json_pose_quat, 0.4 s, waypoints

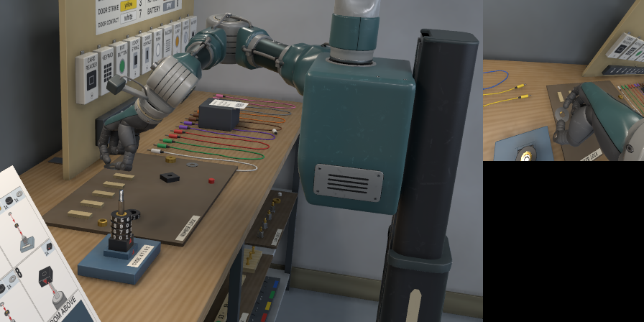R 485 -61 160, 16 20 -97, 78 -62 0, 16, tips 16 22 107, 18 62 108, 7 44 66, -10 42 58, -21 41 53. Base. Camera 16 1088 605, 17 -93 -32, -98 -20 6
{"arm": {"position": [0.485, -0.061, 0.160], "rotation": [0.058, -0.894, -0.429, -0.117], "gripper": 0.016, "thumb": [0.016, 0.022, 0.107], "index": [0.018, 0.062, 0.108], "middle": [0.007, 0.044, 0.066], "ring": [-0.010, 0.042, 0.058], "little": [-0.021, 0.041, 0.053]}, "base": [0.000, 0.000, 0.000]}

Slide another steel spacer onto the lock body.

{"arm": {"position": [0.447, 0.003, 0.159], "rotation": [0.069, -0.848, -0.514, -0.109], "gripper": 0.013, "thumb": [0.016, 0.023, 0.105], "index": [0.018, 0.058, 0.106], "middle": [0.007, 0.044, 0.067], "ring": [-0.010, 0.041, 0.060], "little": [-0.021, 0.040, 0.054]}}
